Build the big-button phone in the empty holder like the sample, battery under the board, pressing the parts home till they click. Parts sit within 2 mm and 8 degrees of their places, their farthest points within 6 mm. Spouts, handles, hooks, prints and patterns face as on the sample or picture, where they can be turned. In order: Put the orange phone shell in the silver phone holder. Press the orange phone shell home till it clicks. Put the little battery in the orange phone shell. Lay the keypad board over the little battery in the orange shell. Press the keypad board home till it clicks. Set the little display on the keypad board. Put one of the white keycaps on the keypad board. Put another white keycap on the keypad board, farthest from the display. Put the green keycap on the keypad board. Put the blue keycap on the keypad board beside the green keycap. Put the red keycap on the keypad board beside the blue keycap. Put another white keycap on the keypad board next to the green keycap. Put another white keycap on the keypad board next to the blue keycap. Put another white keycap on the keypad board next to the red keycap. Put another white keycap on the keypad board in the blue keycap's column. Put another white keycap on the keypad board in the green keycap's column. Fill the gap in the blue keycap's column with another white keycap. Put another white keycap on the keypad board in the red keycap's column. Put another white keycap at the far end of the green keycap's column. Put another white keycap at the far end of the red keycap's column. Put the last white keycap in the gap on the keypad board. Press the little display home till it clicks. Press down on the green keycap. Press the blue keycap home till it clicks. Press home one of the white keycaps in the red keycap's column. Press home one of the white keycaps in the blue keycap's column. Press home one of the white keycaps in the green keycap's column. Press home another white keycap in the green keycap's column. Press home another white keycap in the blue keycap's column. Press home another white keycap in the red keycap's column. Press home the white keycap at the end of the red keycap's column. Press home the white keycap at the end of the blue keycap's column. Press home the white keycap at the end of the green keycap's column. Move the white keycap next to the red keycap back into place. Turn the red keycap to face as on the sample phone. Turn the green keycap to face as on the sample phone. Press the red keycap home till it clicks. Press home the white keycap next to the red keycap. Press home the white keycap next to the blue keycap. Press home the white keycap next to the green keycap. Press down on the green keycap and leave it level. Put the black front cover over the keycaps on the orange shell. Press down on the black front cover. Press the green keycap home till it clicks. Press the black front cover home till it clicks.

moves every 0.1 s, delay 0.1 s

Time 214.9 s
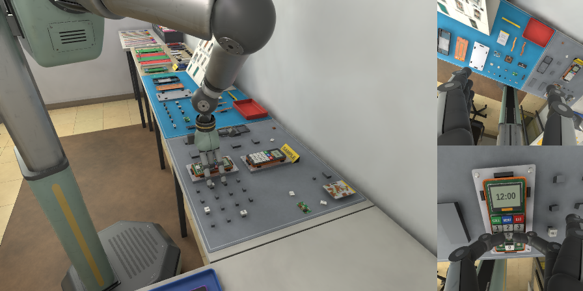C534 R489633417499600499537500407010t500483629i523595635m500511630r477598633e509515360 L484532541500600499565499424126t500576645i523426647m500426647r477426647e408451534

R499494498t500498500m500503501
R499494489501501499500t500495500i500501499m500507500r500501499
R500495477t500494500i500504497m500508500r500502498
R501497460500502499500t500496500i500506495r500503497
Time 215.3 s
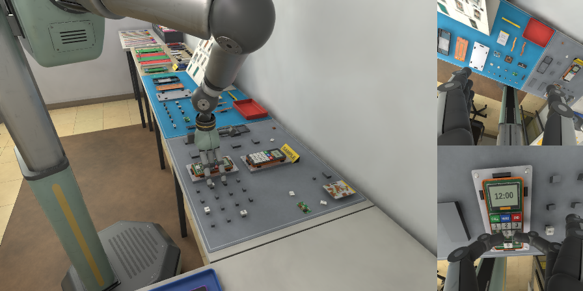C534 R489631415499600500537500407015t500481629i523595635m500514630r477598633e507514357 L484532541500600499565499424126t500576645i523426647m500426647r477426647e408451535

R502499446500503500500i500506495m500504500
R502499438500503500500
R503499437500503499500r500503498
R502501444500503499500
